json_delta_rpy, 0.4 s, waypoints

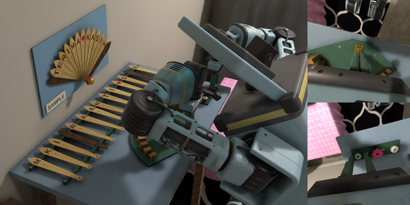R 379 -365 836, 0 0 -100, 1 100 0, 31. L 360 -1 870, -1 -1 -100, 0 100 -1, 4. Base. Camera 45 1042 1700, 33 -75 -57, -91 -42 3

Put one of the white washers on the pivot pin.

{"right": {"position": {"x": 0.1, "y": 0.1, "z": -10.5}, "rotation": {"roll": 0.0, "pitch": -0.1, "yaw": -0.2}}, "left": {"position": {"x": 0.1, "y": 0.0, "z": -6.5}, "rotation": {"roll": 0.1, "pitch": -0.1, "yaw": 0.0}, "grip": 0.00}, "base": {"forward": 0.1, "left": -0.1, "turn_left": 0.0}}
